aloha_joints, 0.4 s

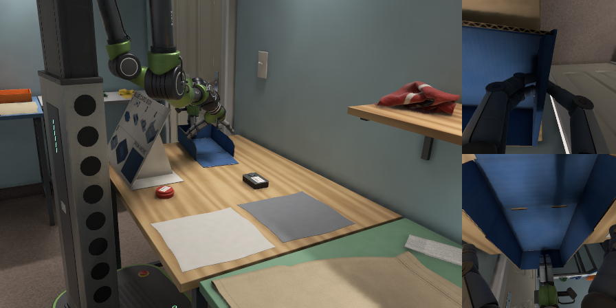R joints -36 -3 85 -25 -39 -106, 458 67 82, 11 45 -89, -97 25 0, 126, tips 0 -102 127, 12 102 129, -12 101 129. L joints -3 6 72 -44 -72 -91, 505 278 44, 2 5 -100, 28 96 5, 4, tips 0 11 143, 12 -9 144, -12 -9 144. Torso joints 782. Base. Camera -481 -1243 537, 60 74 -32, 78 -62 3
[-0.057, 0.098, 1.257, -0.776, -1.255, -1.586, 0.03, 0.000, 0.011, 0.143, 0.012, -0.009, 0.144, -0.012, -0.009, 0.144, -0.625, -0.057, 1.482, -0.432, -0.682, -1.857, 1.00, 0.000, -0.102, 0.127, 0.012, 0.102, 0.129, -0.012, 0.101, 0.129, 0.782, 0.000, 0.000, 0.000]

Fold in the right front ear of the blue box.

[-0.140, 0.110, 1.241, -0.775, -1.320, -1.512, 0.00, 0.000, -0.006, 0.135, 0.012, 0.003, 0.138, -0.012, 0.003, 0.139, -0.472, -0.163, 1.589, -0.279, -0.636, -2.084, 1.00, 0.000, -0.102, 0.128, 0.012, 0.102, 0.128, -0.012, 0.102, 0.129, 0.782, 0.000, 0.000, 0.000]
